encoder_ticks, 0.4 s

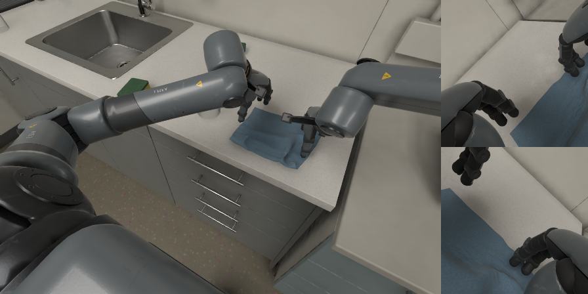R joints 100 39 -101 90 -114 50 -104, 579 37 16, 2 0 -100, 98 19 2, 77, tips 17 -2 124, 28 91 125, 6 92 124, -13 40 66. L joints 28 59 -31 124 42 -76 43, 568 197 64, 1 1 -100, -98 20 -1, 81, tips 16 2 124, 28 -95 125, 6 -96 125, -13 -40 67. Torso joints 652. Camera 115 37 490, 53 31 -79, 50 -87 0
3184,2492,896,3076,750,2617,866,77,17,-2,124,28,91,125,6,92,124,-13,40,66,2366,2720,1701,3461,2527,1185,2540,81,16,2,124,28,-95,125,6,-96,125,-13,-40,67,652

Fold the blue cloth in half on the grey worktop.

3182,2491,894,3076,744,2615,871,76,17,-1,124,28,91,126,6,92,125,-13,40,65,2355,2693,1668,3409,2484,1235,2527,81,16,2,124,28,-95,125,6,-96,125,-13,-40,67,652
